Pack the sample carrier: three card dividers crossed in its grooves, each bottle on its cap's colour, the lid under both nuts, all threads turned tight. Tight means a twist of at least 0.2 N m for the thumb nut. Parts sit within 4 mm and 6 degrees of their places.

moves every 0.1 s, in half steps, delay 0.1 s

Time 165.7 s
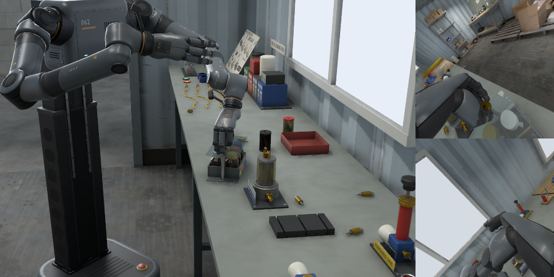C519 R491553609556521580581507441096t517487622i529606623m506607625r482607621e367583602 L513641638500600499540501592018t517471623i525436624m506435624r487458557e500577743

L500500498500590502500
L500500498500590500500
L498500496502584500500
L498498496502554500500
hold
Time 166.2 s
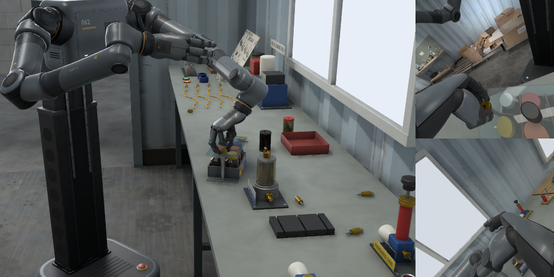C519 R491553610556521580581507441096t517487622i529606623m506607625r482607621e367583602 L513641638500600498594501533018t518471623i525436624m506435624r487458557e495572717

L496498498
hold
hold
Lt500489497i500505499m500505498
R498500498 L496496498t500496499i500502499m500502499
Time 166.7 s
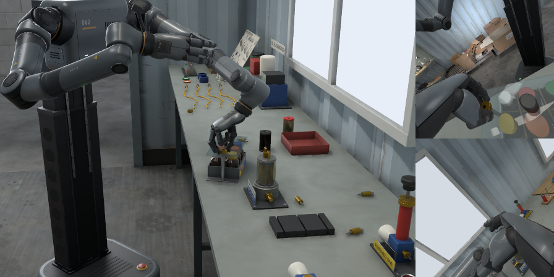C519 R491553609556521580581507441096t517487622i529606623m506607625r482607621e367583602 L513641638500600499597501525018t518471623i525437624m506436624r487458557e494571713

Lt500501500i500499500m500499500
L498496498500494502500t500501500i500498500m500498500
L498494498500460500500t500501500i500498500m500498500
L498496498500424500500t500501500i500497500m500497500
R500498504 L498498504500406500500t500503499i500495500m500495500r500501502e532522620
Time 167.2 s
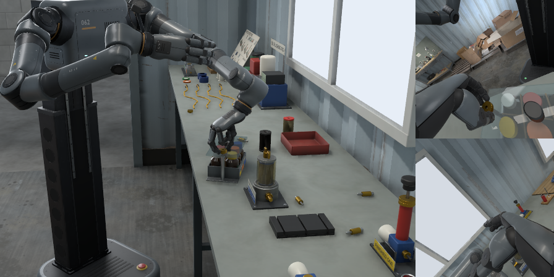C519 R491554609556521580581507441096t517487622i529606623m506607625r482607621e367583602 L513640637500600499590500544024t518475624i525435624m506434624r487458557e496572718

L500498504500400500500t499503499r500501505
L498500502500400500500t499503500i500496501r500502506
L496502498498406500500r500501506e494528579
L498502498498410500500r500501505e481542560
L500500498498410500500r500500504
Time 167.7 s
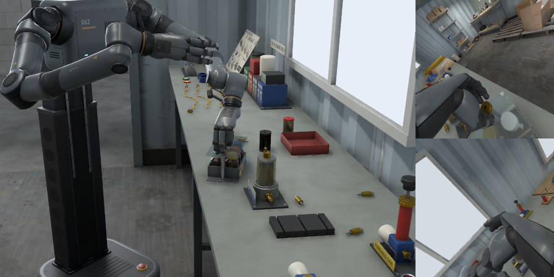C519 R491553609556521580581507441096t517487622i529606623m506607625r482607621e367583602 L512640638499600500521500598033t517479624i526429625m506429624r487460563e500578745

L502500498498408498500t500499500
L502500498500404498500
R500500500 L502500498500394498500
L502502498500386498500
R498500498 L504502498502384496500
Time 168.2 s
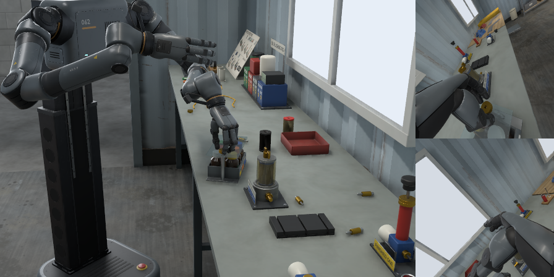C519 R491553609556521580581507441096t517487622i529606623m506607625r482607621e367583602 L513640638498600499435500576033t517478624i526429625m506429624r487460566e490593749

L502502498502382498500
L502500498502382498500e447518396
L500500500504398498500
L500498500504442496500
hold
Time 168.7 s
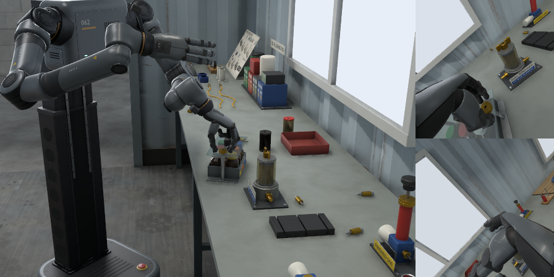C519 R491553609556521580581507441096t517487622i529606623m506607625r482607621e367583602 L513641637499600498401498486032t517478624i526429625m506429624r487460566e475601726

R502500504 L502500506502496500500
hold
L500500502500500500500
hold
R498500498 L498502498t500496500i500505500m500503501
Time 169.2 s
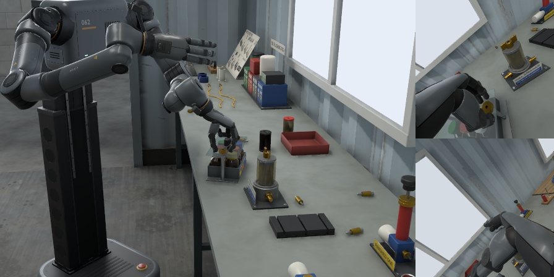C519 R491553609556521580581507441096t517487622i529606623m506607625r482607621e367583602 L514640638499600499401499483032t517478624i526429625m506429624r487460566e474601724

Lt500495500i499506500m500504501
L500502500t500495500i499507500m500505500
Lt500496500i499507500m500506500
L500502500t500501500i499507500m500506500
Li500501499m500506500
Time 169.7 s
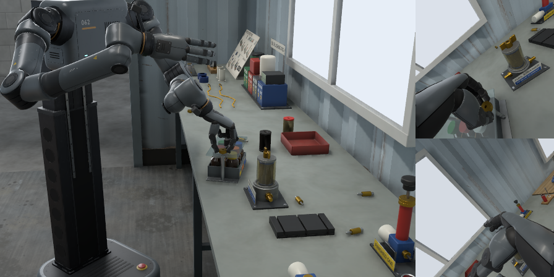C519 R491553609556521580581507441096t517487622i529606623m506607625r482607621e367583602 L514641638500600499401499483022t517474624i525435626m506435625r487460566e474601723

L498504500t500495499i500505499m500502499
L498506500t501488498i499507498m500503498r500500498
R498498500 L498504500500512500500t501482495i499510497m500505496r500500497
L498502500500546500500m500506497
L498502500500576500500t502483495i499511496m500508497r500500497e538498573
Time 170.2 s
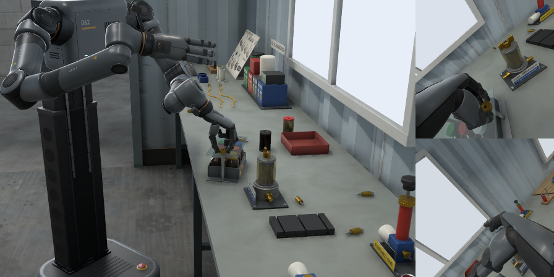C519 R491553609556521580581507441096t517487622i529606623m506607625r482607621e367583602 L514641637500600499400500491019t516472623i525437625m506436624r487460564e474601724

L498500502500588500500i499511497r500500497
L498500502500590502500
L498502502500590502500r500500497
L498502502500590500500e543464559
L498502502500590500500
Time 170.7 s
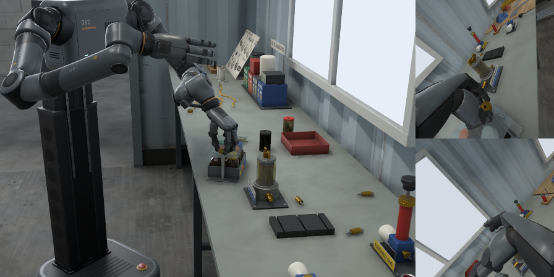C519 R491553609556521580581507441096t517487622i529606623m506607625r482607621e367583602 L513641638500600499426500567019t517472623i525437625m506436624r487460560e484598743

L498502502500590502500r500499498
L500502502500590502500
L500502502500590502500
L500502504500590502500r500499498
L502504504500590502500
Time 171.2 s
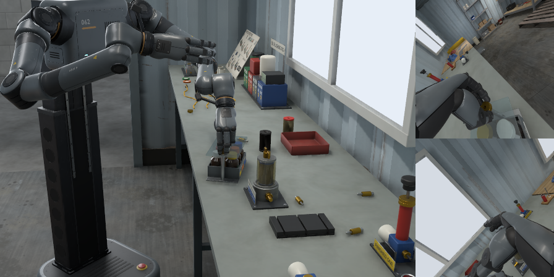C519 R491553609556521580581507441096t517487622i529606623m506607625r482607621e367583602 L513641638500600499502501600018t517472623i525438625m506436624r487459558e497583750

L502502502502590502500
R502500500 L502502502502590502500
L502502502500590502500
L502502502500592502500
L502502500502592500500
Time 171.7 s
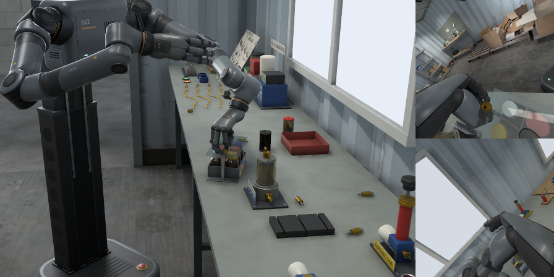C519 R491553609556521580581507441096t517487622i529606623m506607625r482607621e367583602 L513641638500600498576501565018t517472623i525438625m506436624r487458556e499575733

L500502500502580500500
L500500500502544500500
L498500498502514500500
R500500502
hold
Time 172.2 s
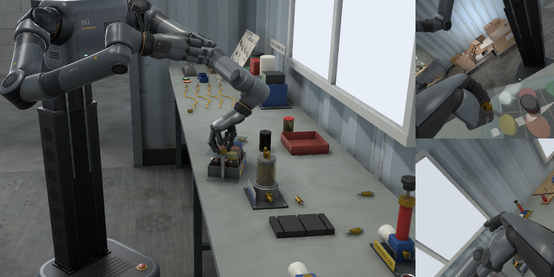C519 R491553609556521580581507441096t517487622i529606623m506607625r482607621e367583602 L513641638499600499597501525018t517473623i525438625m506437624r487458556e493570713

Lt500489497i500506498m500504498
Lt500497500i500501500m500501500
L500498500t500501500i500499500m500499500
L500498500t500501500i500498500m500498500
L500498500500488500500t500501500i500498500m500498500
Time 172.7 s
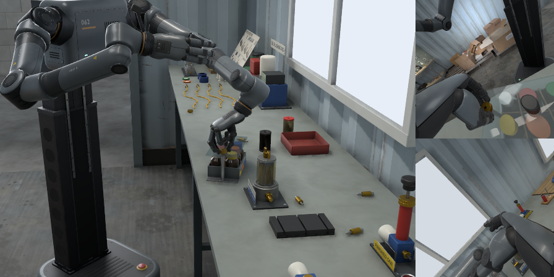C519 R491553609556521580581507441096t517487622i529606623m506607625r482607621e367583602 L513641638499600499597501525022t517475624i525437625m506436625r487458556e493570713

L500496498500452500500t500502500i500497500m500497500
L500496498500418500500t500505500i501492500m500494500r500501503
L500496504498404500500t500506499m500494500r500501505e534520622
R500498504 L500498504498400500500t500503500r500502508
L498500502500402500500t500499500r500501506
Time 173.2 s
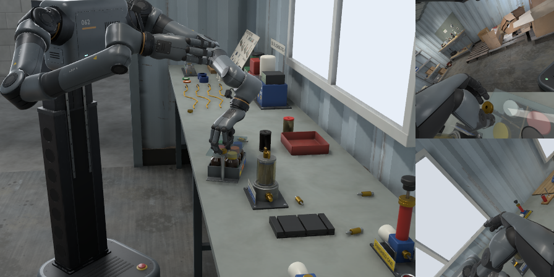C519 R491553609556521580581507441096t517487622i529606623m506607625r482607621e367583602 L513640638500600500565500576034t517480623i526429625m506430624r487459560e499575732

L496502498500406500500r500500505e492530573
L498500496498410500500r500500503e479546556
L500500496496410498500
L500498496498408498500
L498500498500402498500
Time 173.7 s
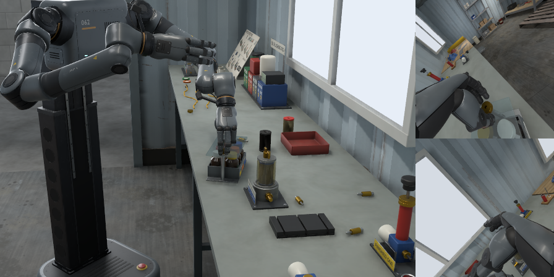C519 R491553609556521580581507441096t517487622i529606623m506607625r482607621e367583602 L513640638499600500484500599034t517478624i526428625m506429624r487460566e497583750

L500500498500392498500
L502500498500386498500
L504500498500384498500
L502502498502384498500
L502500500502382498500e447514394
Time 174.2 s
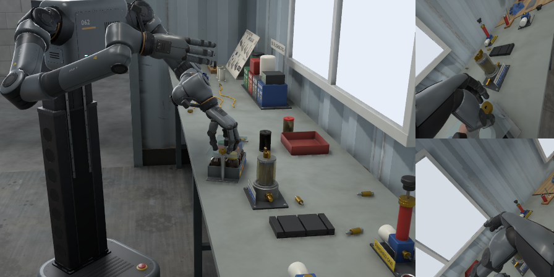C519 R491553609556521580581507441096t517487622i529606623m506607625r482607621e367583602 L513640638498600498407499537033t517478624i526428625m506428624r487460566e483599741

L500500500502404496500
L498498500504452498500
L500500502504486500500
L502500504
hold
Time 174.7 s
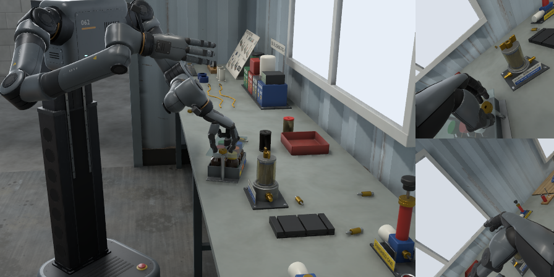C519 R491553609556521580581507441096t517487622i529606623m506607625r482607621e367583602 L514641638499600499402499482033t517478624i526428625m506428624r487460566e475600723

Lt499495500i499507499m500505500
hold
L498502498t500495500i499507500m500505500
Lt500495500i500505500m500505500
L500504500i500499500m500505500
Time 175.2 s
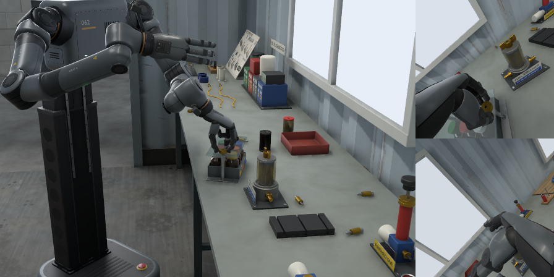C519 R491553609556521580581507441096t517487622i529606623m506607625r482607621e367583602 L513641637499600499402499483023t517474624i525435625m506433625r487460566e475600723

Lt500501500m500502500
L500504500t501494498i500505499m500502499
L500504500t501489497i499508499m500504498r500500497
L498502500498518500500t501492498i500506499m500502499
L498502500498554500500t501491498m500503499r500500497
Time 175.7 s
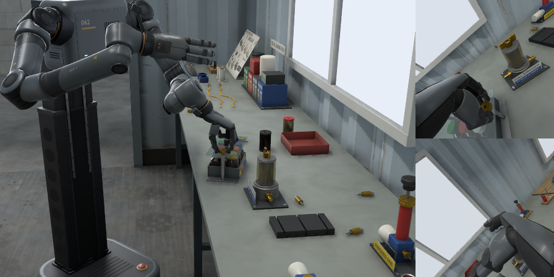C519 R491553609556521580581507441096t517487622i529606623m506607625r482607621e367583602 L514641637499600499401499484020t517472623i525436625m506435624r487460565e474600723

L498500500500580500500t501490497i500506498m500504498r500500497e538496575
L498500500500590500500t501488497i499507498m500505498r500500497
L500502500500590500500t501487497m500506498
L500500500500590502500t501485496i499508498m500506498r500500497
L498500500500590502500e545462556
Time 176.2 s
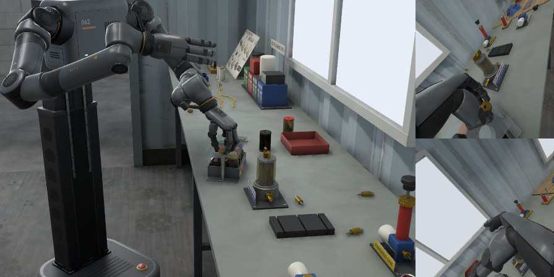C519 R491553609556521580581507441096t517487622i529606623m506607625r482607621e367583602 L513641638500600499418500557020t517472623i525436625m506436624r487460561e483599741

L500502500498590502500r500499497
L500502502498590502500t502485496
L500500502500590500500
L500502500500590500500r500499499
L502502502500590502500
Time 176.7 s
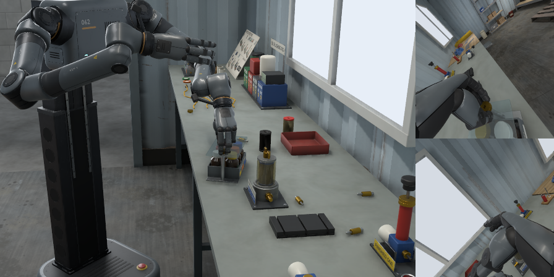C519 R491553609556521580581507441096t517487622i529606623m506607625r482607621e367583602 L513641638500600499489501599019t516472623i525437625m506436624r487459558e495586750

L502502502502588502500
L502502500502590502500
L502502500500590502500
L502500500500590502500
L500500500502592502500
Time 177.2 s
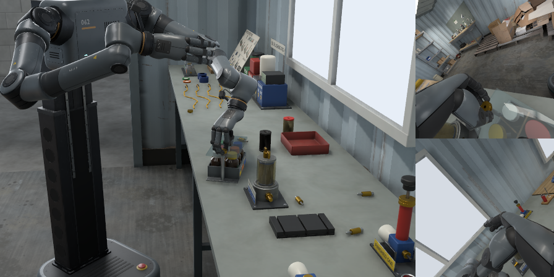C519 R491553609556521580581507441096t517487622i529606623m506607625r482607621e367583602 L513641638500600499566501575019t517472623i525437625m506436624r487458557e500575737

L500502500502592502500
L500500498502574500500
L498500498502538500500
hold
hold
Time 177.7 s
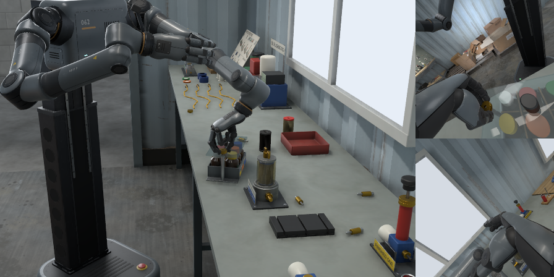C519 R491553609556521580581507441096t517487622i529606623m506607625r482607621e367583602 L513641638499600498597501525019t517472623i525436625m506436624r487458557e494570713

R500500500
L498500498t500491498i500505499m500503499r500499500
L498498498t500499500i500501500m500501500r500499500
Lt500501500i500499500m500499500r500501500
L498498498t500501500i500498500m500498500r500501500
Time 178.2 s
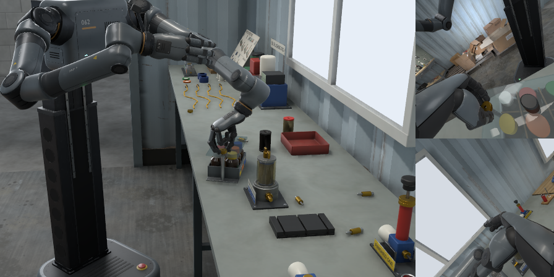C519 R491553609556521580581507441096t517487622i529606623m506607625r482607621e367583602 L513641638499600499597501525021t517474624i525436625m506436624r486457557e493570712

L498496498500482500500t500501500i500497500m500497500
L500496500500444500500t500502500i500497500m500497500
L500498502500414500500t500504500i501494500m500495500r500501503e540524617
R500498506 L500498506500402500500t500504499r500501505
L500498504500400500500t500502500r500501505
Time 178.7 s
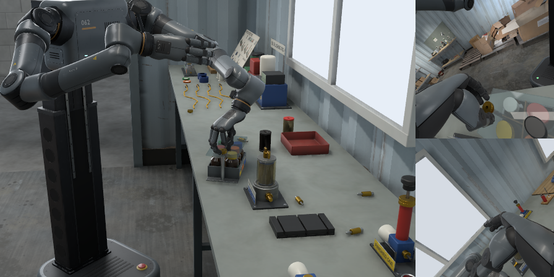C519 R491554609556521580581507441096t517487622i529606623m506607625r482607621e367583602 L513640637500600500576500565030t517478624i526431625m506431624r487459558e499574727

L498500500498402500500t500499500m500498500r500501506
L496502498498408500500r500500505e490532573
L496500496498410500500
L500500498498408498500e469554535
R500500500 L500498498498408498500r500500501
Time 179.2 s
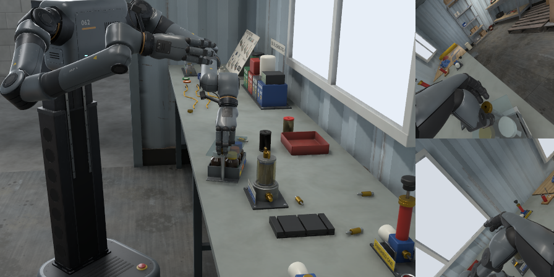C519 R491553609556521580581507441096t517487622i529606623m506607625r482607621e367583602 L513640638499600500497500600033t517478624i526429625m506428624r487460566e499580749

L500500496500402498500
L502500496500392498500
L502502498500384498500
L504500498500382498500
L504500500502382496500e446526406
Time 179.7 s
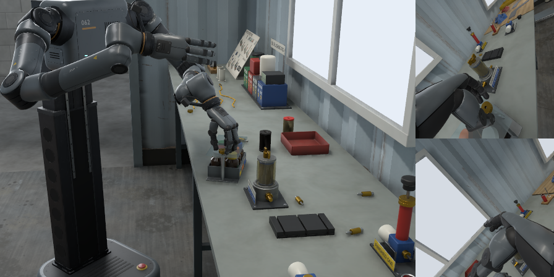C519 R491553609556521580581507441096t517487622i529606623m506607625r482607621e367583602 L513640637498600498415499553033t517478624i526429625m506428624r487460567e486597744

L502500500502382498500
L500500500502414498500
L498500500504460498500
L500498504
hold
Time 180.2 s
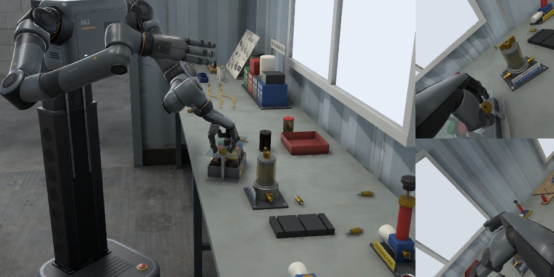C519 R491554609556521580581507441096t517487622i529606623m506607625r482607621e367583602 L513641637499600499401499483033t517478624i526428625m506428624r487460567e475600724

hold
hold
R500500500 L500502498
R500500500 L500502494
hold
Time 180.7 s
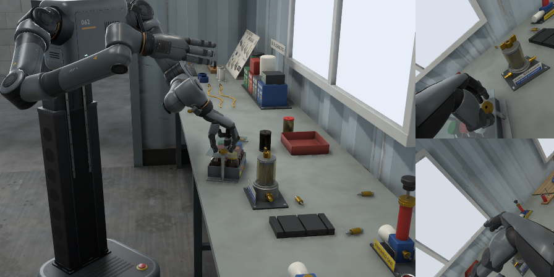C519 R491553609556521580581507441096t517487622i529606623m506607625r482607621e367583602 L514641638500600499401499483033t517478624i526428625m506428624r487460567e475600724

hold
Lt499499500i500502500
L498500498t499495500i499506500m500504501
L498502494i499506500m500504500
L498502494t500495500i499507500m500505500
Lt500495500i499507500
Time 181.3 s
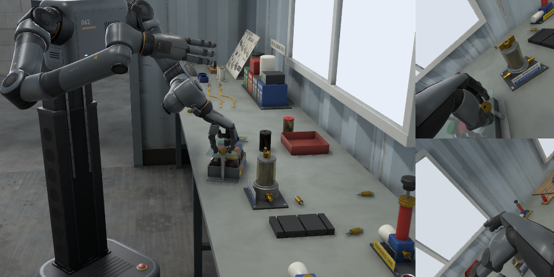C519 R491553609556521580581507441096t517487622i529606623m506607625r482607621e367583602 L513641637500600499401499483026t516474624i525433625m506431625r487460567e474600722

L498502498i499507500m500501500
Lt500496500i500502500
R498500498 L498504500t501497499i500504499m500503499
L498504500500506500500t501491497i500506497m500507497r500500498
L498502500500538500500t501486496i499509497m500510497r500500497e523502538
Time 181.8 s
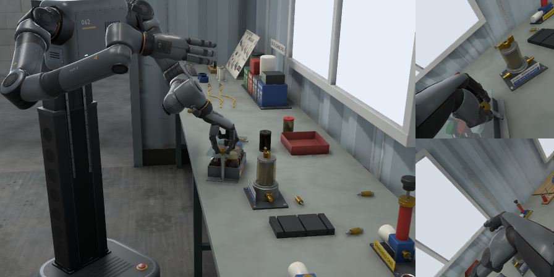C519 R491553609556521580581507441096t517487622i529606623m506607625r482607621e367583602 L513641636500600499401499483019t517470624i525438626m506431625r487460567e474600722

L498500500500572500500t501486496m500510497
L498498502500588502500t500490497i500505498m500509497r500500497
L500500504500590502500t500489497m500509497r500500497
R500498504 L502500506500590500500t499488496i500503499e544474575
L502500506498590500500r500500497
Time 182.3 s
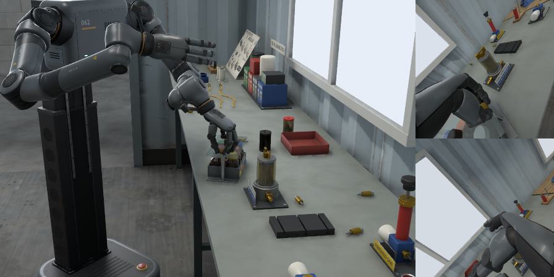C519 R491553609556521580581507441096t517487622i529606623m506607625r482607621e367583602 L512642636499600499410500543012t518467623i524444623m506434624r487460562e482599737

L506500505498590500500i500501500
R504502500 L508500503500590500500
L510500503500590500500r500499497
L510500501500590502500
L512500501500590502500t496488496
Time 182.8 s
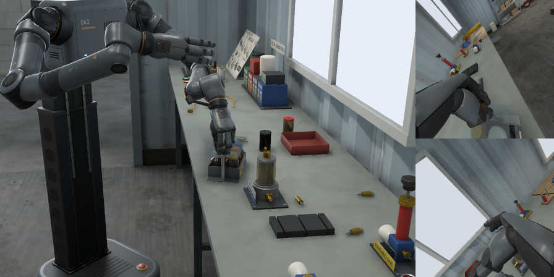C519 R491553610556521580581507441096t517487622i529606623m506607625r482607621e367583602 L511641637500600500473500596011t520467623i524445623m506435624r487460559e494587749

L512500499500590500500
R502502496 L510500495500590500500t495488496r500498499
L509500493498590502500
L507498491498592502500
L505498490498592502500t494488496i500499500
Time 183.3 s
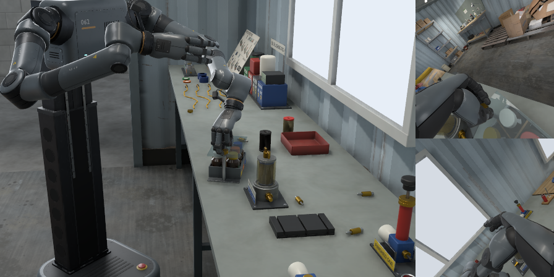C519 R491553610556521580581506441096t517487622i529606623m506607625r482607621e367583602 L512641638500600500554500584011t520467623i524445623m506435624r486457556e500576738

R501502494 L503500488500590502500
R499502492 L499498488500584500500
L495498488500556500500
L493498489t493488496
Li500503499m500506498
